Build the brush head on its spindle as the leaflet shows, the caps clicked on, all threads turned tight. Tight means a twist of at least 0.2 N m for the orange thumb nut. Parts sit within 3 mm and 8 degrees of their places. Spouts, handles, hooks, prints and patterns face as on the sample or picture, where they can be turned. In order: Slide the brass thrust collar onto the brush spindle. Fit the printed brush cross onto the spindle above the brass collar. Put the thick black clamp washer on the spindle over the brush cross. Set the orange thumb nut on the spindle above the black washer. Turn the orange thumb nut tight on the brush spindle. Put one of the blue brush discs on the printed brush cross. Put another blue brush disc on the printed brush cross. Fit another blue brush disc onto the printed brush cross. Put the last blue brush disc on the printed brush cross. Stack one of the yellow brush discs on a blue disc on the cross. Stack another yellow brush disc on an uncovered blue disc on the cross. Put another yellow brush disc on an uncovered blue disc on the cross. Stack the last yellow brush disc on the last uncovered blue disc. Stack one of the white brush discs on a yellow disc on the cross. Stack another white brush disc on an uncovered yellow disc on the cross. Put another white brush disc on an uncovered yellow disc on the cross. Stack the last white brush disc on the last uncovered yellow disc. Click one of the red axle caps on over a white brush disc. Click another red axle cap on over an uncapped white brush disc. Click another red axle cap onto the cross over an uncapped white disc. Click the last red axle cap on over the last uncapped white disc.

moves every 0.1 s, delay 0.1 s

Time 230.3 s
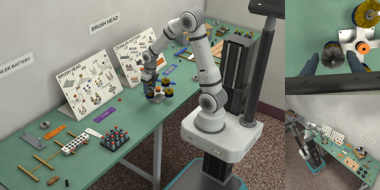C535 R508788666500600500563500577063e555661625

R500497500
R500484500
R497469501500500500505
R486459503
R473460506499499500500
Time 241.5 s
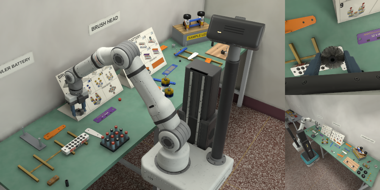C535 R415783609500600500574500567050e479674567

B479500500
B473500500
B466500500
B461500500
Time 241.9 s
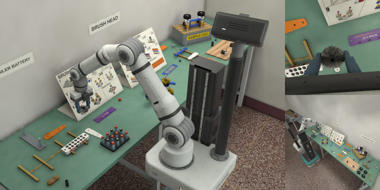C535 R421783617500600500574500567050e485674574

B456500499
B452500499
B448500499
B445500499
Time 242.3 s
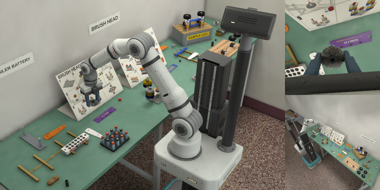C535 R432783631500600500574500567050e495674587

B443500499
B441500499
B440500499
B439500499
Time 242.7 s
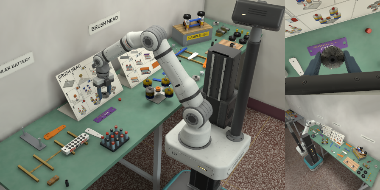C535 R447783650500600500574500567050e510674605

B440500499
B441500498
B444500498
B446501498
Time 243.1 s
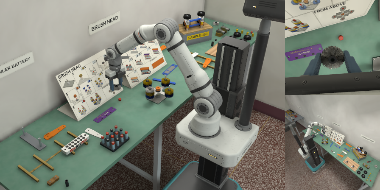C535 R462783669500600499574500567050e525674625

B449501498
B453501499
B458501500
B463501501
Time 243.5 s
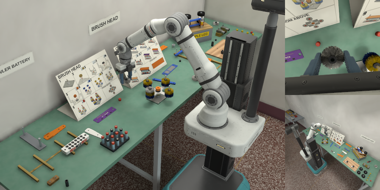C535 R475783686500600499574500567050e538674641

B469501501
B475501502
B481501502
B487501502
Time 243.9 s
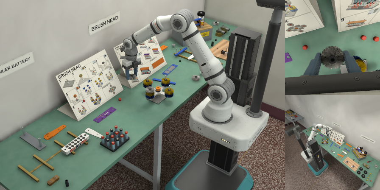C535 R482783695500600499575500567050e546674652

hold
hold
hold
R503488500 B500500500
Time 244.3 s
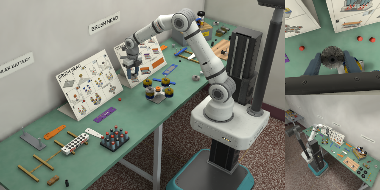C535 R484783697500600499575500567050e548674655

R508478499
R521476497500503500500
R534484495500506500500
R542492495500507500500
